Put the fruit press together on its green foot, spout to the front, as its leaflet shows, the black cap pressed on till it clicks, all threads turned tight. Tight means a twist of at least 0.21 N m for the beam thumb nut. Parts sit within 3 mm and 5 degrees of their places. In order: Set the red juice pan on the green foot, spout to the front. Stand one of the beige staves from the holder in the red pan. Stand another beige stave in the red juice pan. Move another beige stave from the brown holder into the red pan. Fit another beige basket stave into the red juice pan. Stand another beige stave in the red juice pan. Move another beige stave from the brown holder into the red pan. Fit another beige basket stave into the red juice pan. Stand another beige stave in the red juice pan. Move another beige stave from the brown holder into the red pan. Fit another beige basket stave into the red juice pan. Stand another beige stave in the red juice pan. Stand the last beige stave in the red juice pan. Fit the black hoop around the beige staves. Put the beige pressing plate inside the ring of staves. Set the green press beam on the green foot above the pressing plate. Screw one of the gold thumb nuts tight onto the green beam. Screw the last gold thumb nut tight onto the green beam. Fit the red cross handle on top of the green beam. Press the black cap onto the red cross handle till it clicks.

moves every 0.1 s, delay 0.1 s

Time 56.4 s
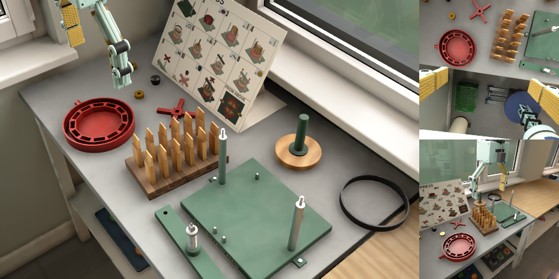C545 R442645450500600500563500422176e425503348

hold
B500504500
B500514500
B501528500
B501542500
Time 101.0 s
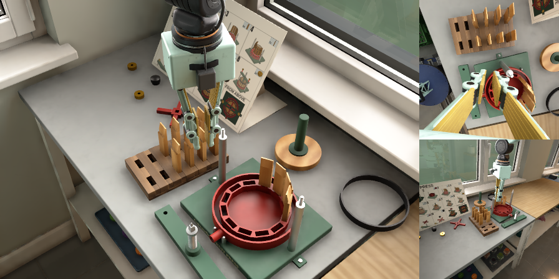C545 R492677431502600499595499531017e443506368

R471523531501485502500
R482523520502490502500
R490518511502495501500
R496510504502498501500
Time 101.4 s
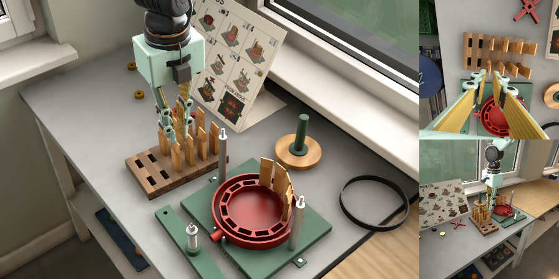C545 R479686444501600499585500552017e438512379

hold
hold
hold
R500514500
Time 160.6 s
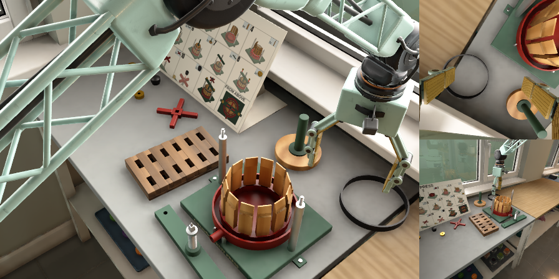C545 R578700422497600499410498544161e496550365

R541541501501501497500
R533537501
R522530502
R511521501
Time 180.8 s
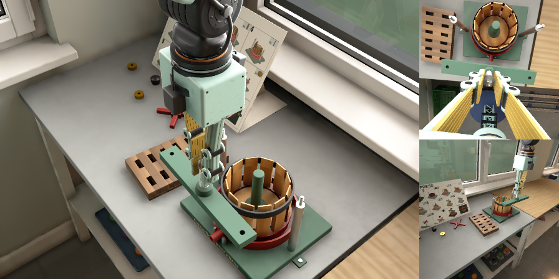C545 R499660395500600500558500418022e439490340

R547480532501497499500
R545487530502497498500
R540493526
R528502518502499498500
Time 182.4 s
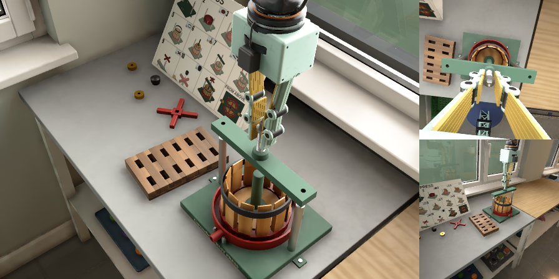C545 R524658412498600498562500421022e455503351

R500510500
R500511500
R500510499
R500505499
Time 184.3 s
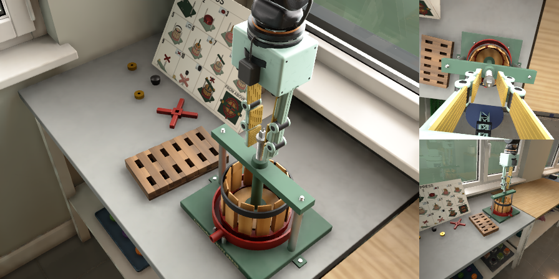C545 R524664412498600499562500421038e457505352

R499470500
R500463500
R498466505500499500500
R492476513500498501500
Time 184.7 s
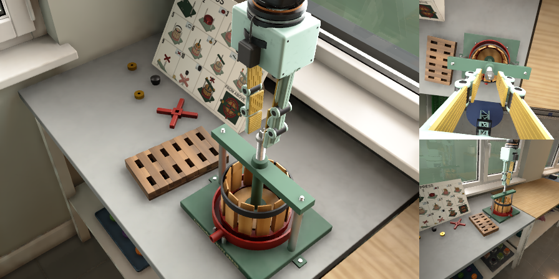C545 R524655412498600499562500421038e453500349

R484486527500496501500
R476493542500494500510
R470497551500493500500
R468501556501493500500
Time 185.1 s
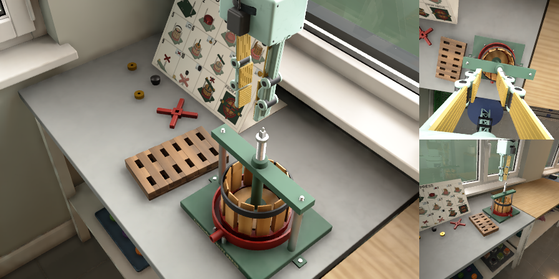C545 R517644422498600499566501425038e447499352

R467503556502492500500
R466505556502492500500
R467508556502492500500
R467510556503493500500
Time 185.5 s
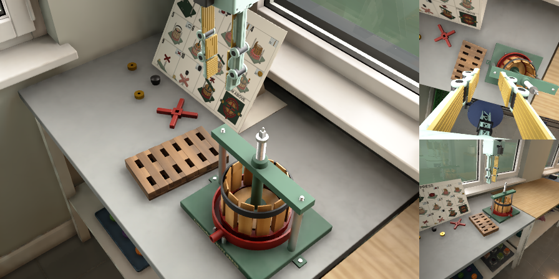C545 R503645446499600499574500433048e441504365

R467512556503493500500
R468514556503492500500
R468518556503492500500
R468520554503493500500
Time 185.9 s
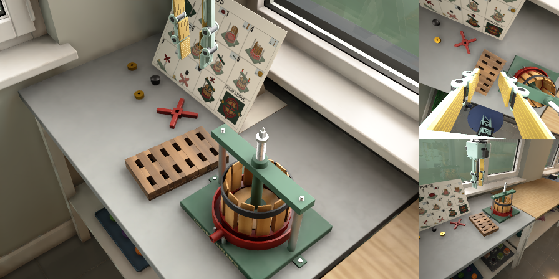C545 R489650470500600500581500442048e436512379

R468523553503493500500
R469526553503492500500
R470528552504492500500
R470530551504493500500
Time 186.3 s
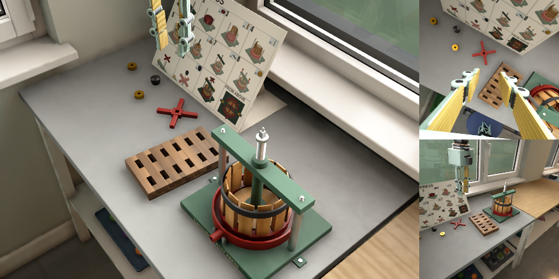C545 R475659493500600501587500451048e431523395

R471532550503494500500
R472535550503494500500
R473538548503493500500
R473539547504493499500
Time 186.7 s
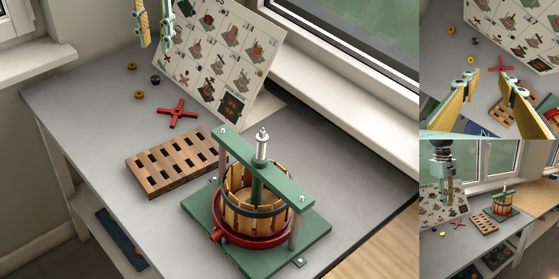C545 R462672514500600502591500460048e425540411

R473540547504494499500
R473540546504494499500
R474541546504494500500
R475542546503494500500
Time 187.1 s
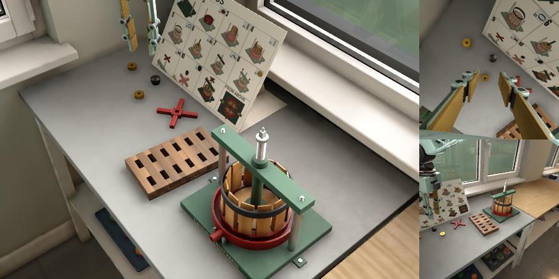C545 R450689534501600503595500469048e419560425

R476542544503494499500
R477542540503494499500
R483536530504496500500
R491530520504498500500
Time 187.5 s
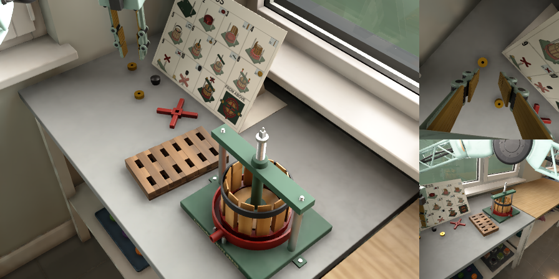C545 R439706552501600504597500477048e414588438

R497518510503499500500
R499508505
R500502501
hold
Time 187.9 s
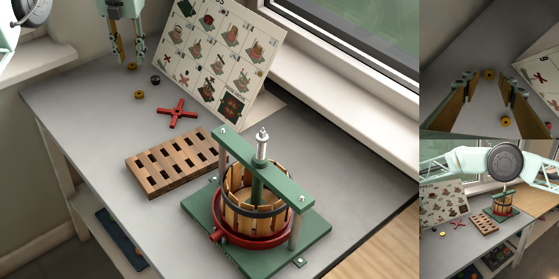C545 R436714557501600505598500479048e412599440

hold
R501507500
R501517500
R500520500
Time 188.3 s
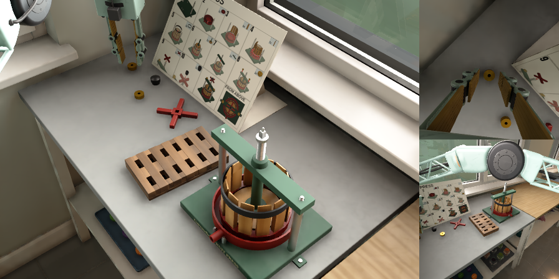C545 R436715557501600507598500479048e412598440

R500512500500500500470
hold
hold
hold
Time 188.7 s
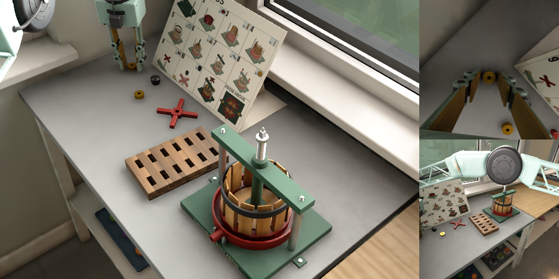C545 R436720557501600507598500479037e412602441

hold
R501494498500498500500
R503486494500496500500
R508478484500492500500
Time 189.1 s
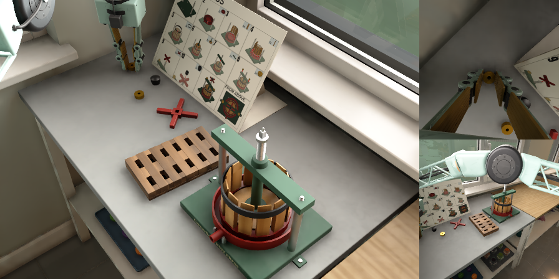C545 R436720557501600507598500481029e412600441

R514476472499486499500
R520475461498479499500
R524475452497474500500
R526477447496472500500
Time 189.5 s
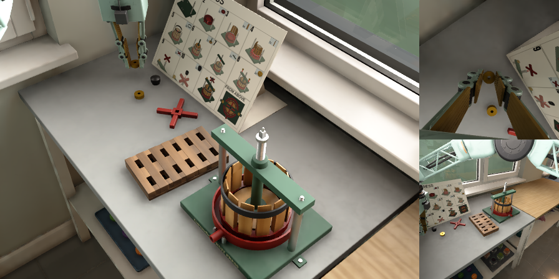C545 R442710546502600508600498501029e416579434

R528477445496471500500
R528478445496471500500
R528478446496471500500
R528478446496471500500
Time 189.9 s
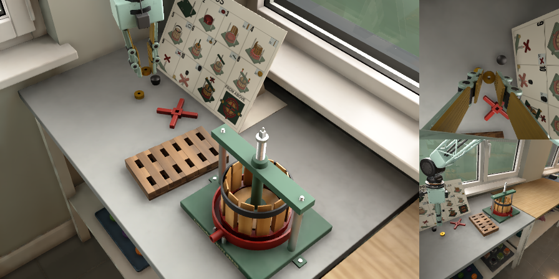C545 R454701523500600507590497543029e424555421

R528478446496470500500
R528479446496470500500
R528479446496471500500
R528478446496471500500
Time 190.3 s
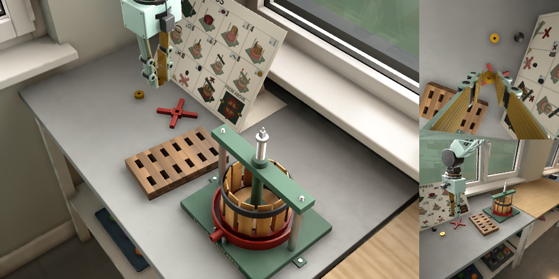C545 R466691500498600505563497578029e431538407

R528478446497470500500
R528478446497470501500
R528479446497471501500
R529479446497471501500
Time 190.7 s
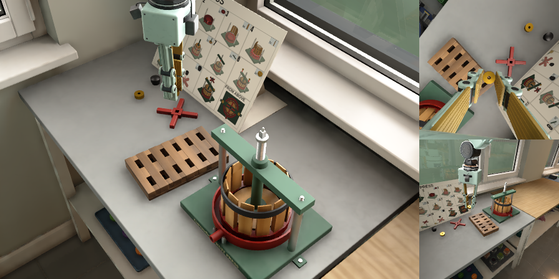C545 R478682477497600503523498597029e437524393

R529479446497471501500
R529479447497470501500
R528479447497471501500
R526483451497473501500
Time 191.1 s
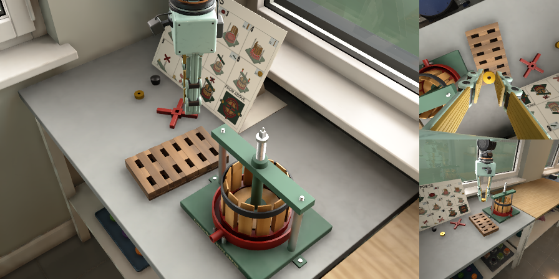C545 R490673453495600500480499598029e443514378

R523488456498476501500
R518496467498482501500
R512503478498488501500
R507507490498493500500
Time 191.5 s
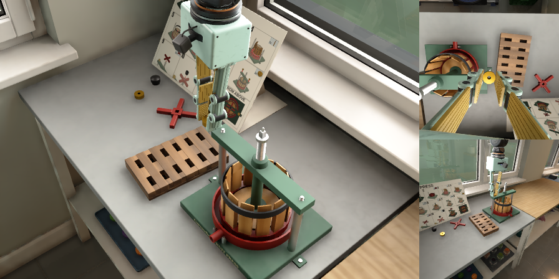C545 R499668435494600498447498585029e447507366

hold
hold
hold
R502500501
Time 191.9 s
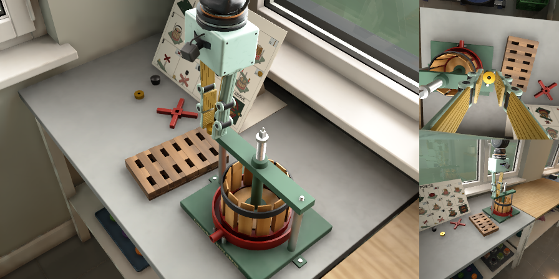C545 R501670432494600496442500582029e448508366

R509500505
R515501510
R514501509
R507502505
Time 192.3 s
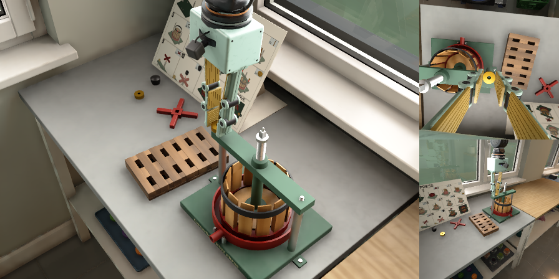C545 R504670434494600496442500582029e450510368

R502503501
R500505501500503499500
R500504500500518499500
R500503499500534500500
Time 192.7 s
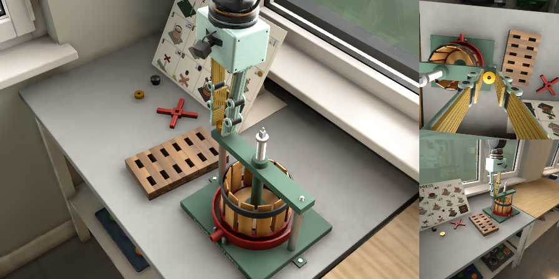C545 R506671435494600496444500583029e452512369

R500503499500543500500
R500503499500544500500
R500503499500544500500
R500503499499544500500
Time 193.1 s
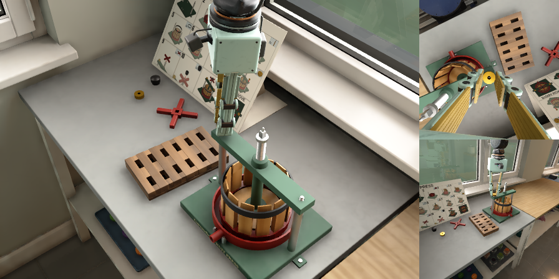C545 R506671435493600500497500600029e452511367

R500503499499543501500
R500502499499542501500
R500502499500542501500
R500502500499541500500
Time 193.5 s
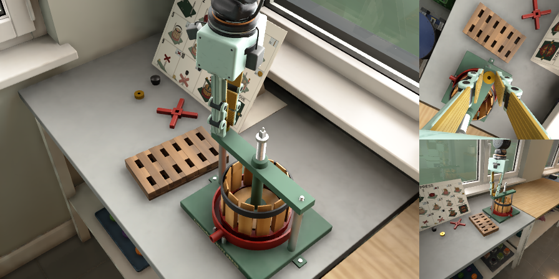C545 R506671435494600504558500582029e452509365

R500502500499540500500
R500502500499539501500
R500501500500538501500
R500501500500538501500
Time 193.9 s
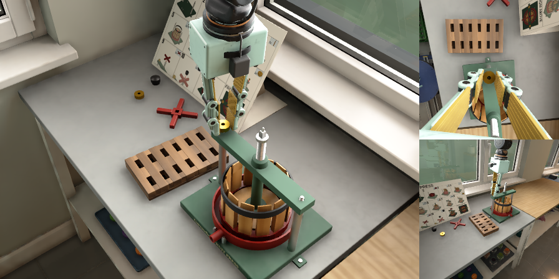C545 R506671435498600506591500541029e450508364

R500501500500538500500
R500500500500537500500
R500500500500537501500
R500500500500537501500
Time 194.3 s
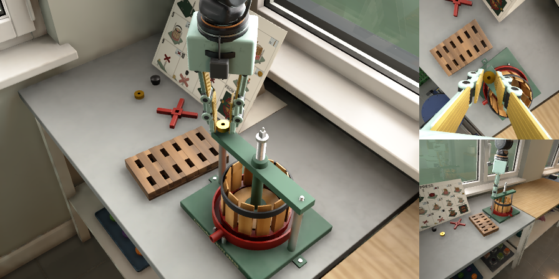C545 R506671435502600506598500479029e448506364

R500500500500536500500
R500500500500536500500
R500500500501537500500
R500500500501537500500
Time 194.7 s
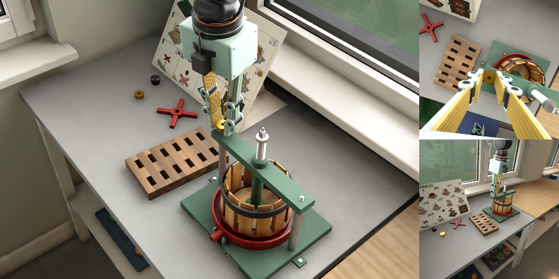C545 R506671435505600505577500436029e447506365

R500500500500536500500
R500500500500536501500
R500500500501537501500
R500500500501538500500
